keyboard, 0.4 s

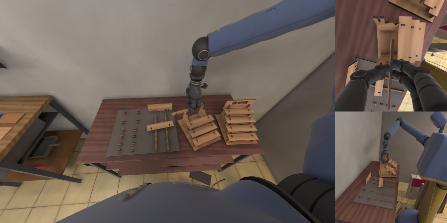R 154 559 487, 2 100 -8, 32 -8 -94, 0, tips 0 -12 176, 15 11 178, -15 11 177. Camera 793, 0 78 63, 100 0 0

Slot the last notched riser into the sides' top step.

> d80 f32 w10 q3 x1
